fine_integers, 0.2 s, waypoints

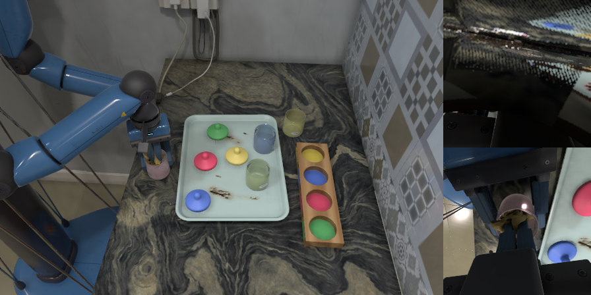R 368 39 70, 1 0 -100, 94 34 0, 7. L 368 41 42, 33 -91 -24, 94 34 0, 58. Base. Camera 588 -517 752, -6 66 -75, 100 8 -1
36830,3885,6958,18051,25660,42,674,36775,4053,4188,10908,15592,-8506,5779,0,0,0

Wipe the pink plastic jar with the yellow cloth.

36573,4771,6333,18028,25661,36,781,36770,4047,4195,10962,15638,-8415,4808,-36,0,0
